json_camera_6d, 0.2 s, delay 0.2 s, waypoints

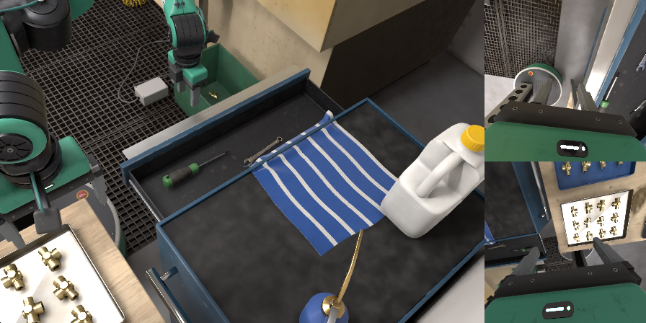R -254 76 601, -9 58 81, -78 46 -42, 110. L -146 -180 1158, -9 58 81, 62 67 -41, 52. Camera 952, 9 -58 -81
{"right": {"position": [-0.254, 0.076, 0.601], "rotation": [0.613, 0.675, -0.411, -0.785, 0.460, -0.415], "gripper": 0.110}, "left": {"position": [-0.146, -0.180, 1.158], "rotation": [0.783, -0.463, 0.416, 0.616, 0.672, -0.411], "gripper": 0.052}}

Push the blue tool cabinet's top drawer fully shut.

{"right": {"position": [-0.253, 0.077, 0.601], "rotation": [0.613, 0.675, -0.412, -0.785, 0.460, -0.415], "gripper": 0.110}, "left": {"position": [-0.148, -0.169, 1.197], "rotation": [0.783, -0.465, 0.413, 0.616, 0.673, -0.409], "gripper": 0.052}}
